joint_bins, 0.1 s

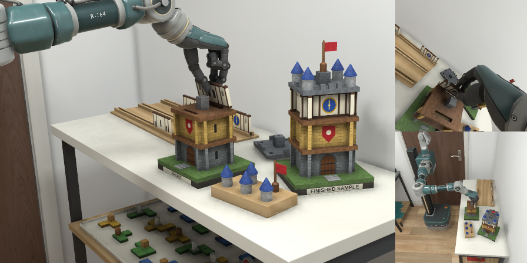R joints 87 84 -83 91 82 -47 7, 575 -477 185, 18 -2 -98, 98 2 18, 3, tips 15 37 124, 24 55 125, 5 54 125, -10 43 56, -22 42 51. Torso joints 618. Base. Camera -111 -1461 438, 53 80 -28, 83 -56 -4

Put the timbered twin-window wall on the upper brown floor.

128 128 128 128 129 127 128 0 128 128 128 128 128 128 128 128 128 128 128 128 128 128 128 128 128 128 128
